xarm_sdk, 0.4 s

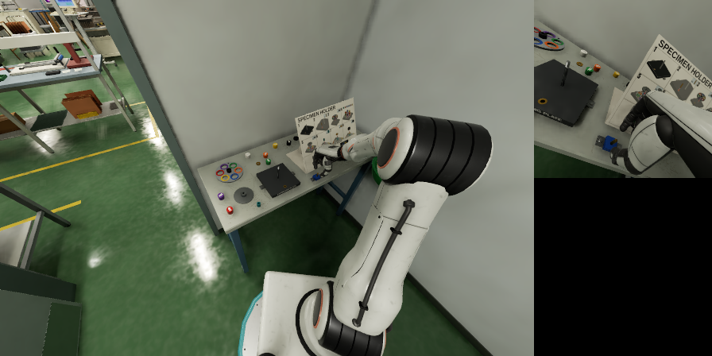R 682 -41 59, 5 3 -100, 90 44 5, 22, tips 21 36 176, 22 97 178, 9 62 105, -14 57 94, -30 56 85. Base. Head 6 48. Camera 20 164 722, 66 7 -75, 10 -100 0
arm.set_servo_cartesian([682.4, -41.1, 59.5, 177.0, -0.2, 115.9])
arm.set_gripper_position(139)
arm.move_thumb(21.4, 35.5, 176.4)
arm.move_index(21.8, 96.6, 178.1)
arm.move_middle(8.8, 61.6, 105.3)
arm.move_ring(-14.0, 57.1, 93.6)
arm.move_little(-29.8, 55.7, 84.6)
base.move(0.0, 0.0, 0.0)
head.move(5.7, 48.5)

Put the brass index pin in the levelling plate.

arm.set_servo_cartesian([681.6, -40.7, 40.7, 176.8, -0.5, 116.3])
arm.set_gripper_position(138)
arm.move_thumb(21.5, 34.9, 176.3)
arm.move_index(21.5, 96.9, 178.1)
arm.move_middle(8.7, 61.7, 105.7)
arm.move_ring(-14.2, 56.9, 93.8)
arm.move_little(-29.3, 55.7, 84.7)
